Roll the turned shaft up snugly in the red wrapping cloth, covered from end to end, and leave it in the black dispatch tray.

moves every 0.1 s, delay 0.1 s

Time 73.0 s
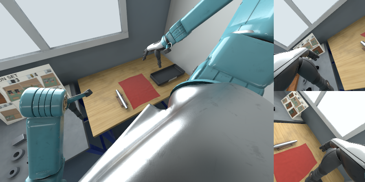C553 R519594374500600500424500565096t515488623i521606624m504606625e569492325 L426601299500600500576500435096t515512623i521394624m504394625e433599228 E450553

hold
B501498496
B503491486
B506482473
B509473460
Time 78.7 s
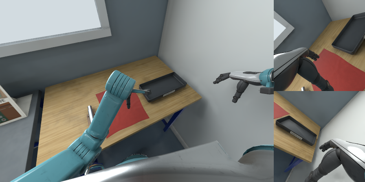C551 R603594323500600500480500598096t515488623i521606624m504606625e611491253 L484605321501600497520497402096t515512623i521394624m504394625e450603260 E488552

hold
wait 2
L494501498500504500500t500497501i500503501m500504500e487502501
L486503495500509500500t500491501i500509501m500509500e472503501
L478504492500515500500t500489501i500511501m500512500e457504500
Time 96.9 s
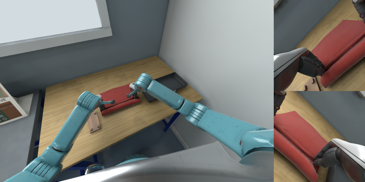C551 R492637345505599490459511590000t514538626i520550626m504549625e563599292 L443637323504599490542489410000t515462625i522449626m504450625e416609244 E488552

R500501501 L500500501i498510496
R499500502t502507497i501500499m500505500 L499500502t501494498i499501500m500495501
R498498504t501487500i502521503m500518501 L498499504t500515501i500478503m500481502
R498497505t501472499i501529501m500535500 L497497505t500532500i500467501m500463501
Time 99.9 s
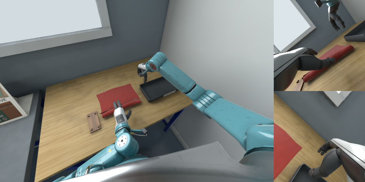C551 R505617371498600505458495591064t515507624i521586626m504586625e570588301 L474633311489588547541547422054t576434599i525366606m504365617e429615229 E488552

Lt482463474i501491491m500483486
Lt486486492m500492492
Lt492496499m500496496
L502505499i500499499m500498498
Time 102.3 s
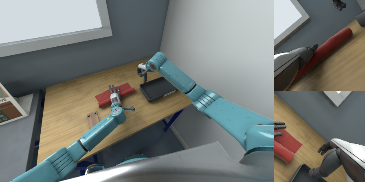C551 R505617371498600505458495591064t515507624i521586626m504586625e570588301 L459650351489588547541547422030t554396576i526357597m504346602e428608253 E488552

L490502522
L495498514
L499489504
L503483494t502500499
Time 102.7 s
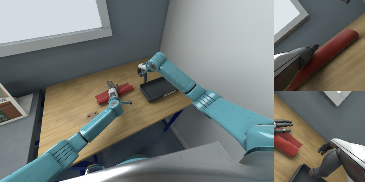C552 R505618371498600505458495591064t515507624i521586626m504586625e570588301 L456648357489588546541546422030t556397576i526357597m504346602e428606256 E488552

L507484485t501500499e493503493
L512490475
L517496464t499499499
L518500460
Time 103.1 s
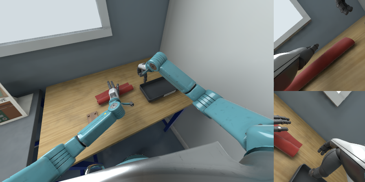C552 R505617371498600505458495591064t515507624i521586626m504586625e570588301 L461643346489588547541547422030t557397575i526357597m504346602e426609250 E488552

L517502462
L514505470e502506483
L510507479
L505506488
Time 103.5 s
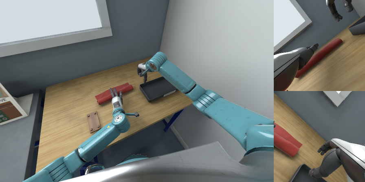C551 R505617371498600505458495591064t515507624i521586626m504586625e570588301 L466644333489588547541547422030t556396574i526357597m504346602e427612242 E488552

L503503495
hold
hold
hold
L498505506
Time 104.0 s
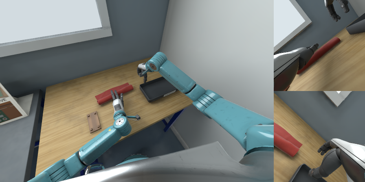C551 R505617371498600505458495591064t515507624i521586626m504586625e570588301 L467645332489588547541547422030t556396574i526357597m504346602e427613242 E488552

L496511511
L495514511
L495514511
L492510518
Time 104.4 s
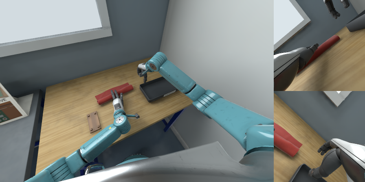C551 R505617371498600505458495591064t515507624i521586626m504586625e570588301 L465650336489588547541547422030t556396574i526357597m504346602e428612244 E488552

L488505527
L485503533
L484501535e498489524
L483500535
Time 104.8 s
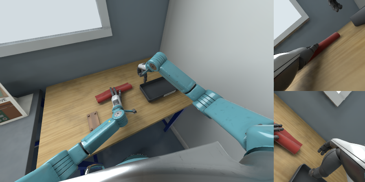C551 R505617371498600505458495591064t515507624i521586626m504586625e570588301 L460652348489588547541547422029t556396573i526356597m504346602e428609252 E488552

L482500536t500501502
L483500536
L483499536
L484499535t500501502
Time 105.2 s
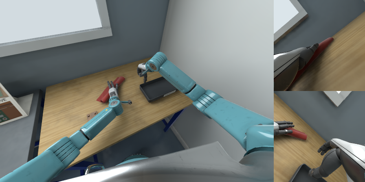C551 R505617371498600505458495591064t515507624i521586626m504586625e570588301 L453651363489588547541547422030t557396574i526357597m504346602e430603263 E488552

L485498533
L488498527
L491496519t497500500
L495489510t497499500
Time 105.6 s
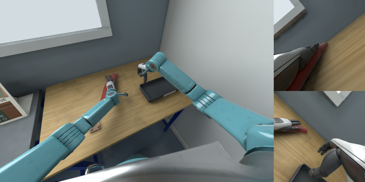C551 R505617371498600505458495591064t515507624i521586626m504586625e570588301 L447651376489588547541547422031t557397575i526357597m504346602e434596272 E488552

L497481502
L494478494t500499499e478505492
L487478487
L478480477t501500499
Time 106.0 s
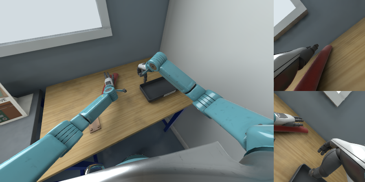C551 R505617371498600505458495591064t515507624i521586626m504586625e570588301 L445643376489588547541547422030t555396575i526357597m504346602e426597269 E488552

R498500500 L470483469
R489502499501500501500 L467487464
R478503499502500501500 L467490461e458505465
R465506499504500501500 L468492460e459501464
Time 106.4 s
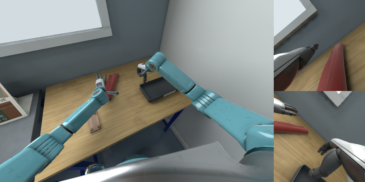C551 R502618371497600506458494591064t515507624i521586626m504586625e567589301 L433636362489588547541547422030t556396574i526357597m504346602e408601255 E488552

R455506500505500502500 L468493459e462497463
R449507499506500503500 L468493459
R446507499506500503500 L468493460
R445508498506500502500 L470494462
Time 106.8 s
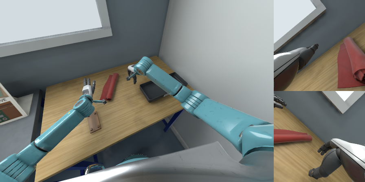C551 R482621371494599513459486590064t515507624i521586626m504586625e551590301 L419632345489588547541547422030t556396574i526357597m504346602e393599239 E488552

R446509499506500502500 L474495467
R450511499504500502500e460491498 L480496475
R456512499e465483503 L487497483
R467510500e473482505 L494499492
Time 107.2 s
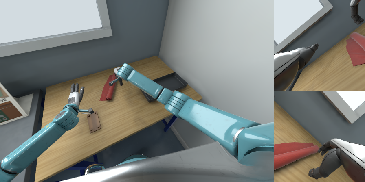C551 R460625371492598519459480589064t515507624i521586626m504586625e534586301 L409630332489588547541547422030t556396574i526357597m504346602e384594228 E488552

R478507501e481485504 L498500498
R489504501e491492502
Re498497500
hold
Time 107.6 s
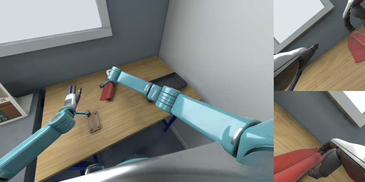C551 R452627371491598519459479589064t515507624i521586626m504586625e528582301 L408630330489588547541547422030t556396574i526357597m504346602e384594227 E488552

R501500500
hold
R500500499501497499500
R500500498502493498500e508498505
R500499497503488497500
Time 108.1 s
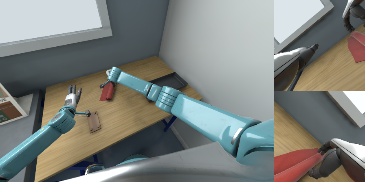C551 R452628371492598520456479587064t515507624i521586626m504586625e530582302 L408630331489588547541547422030t556396574i526357597m504346602e384594227 E488552

R499498497504485497500e515492511
R499500496504483496500
R500499495504482496500e514491510
R499499495504481496500
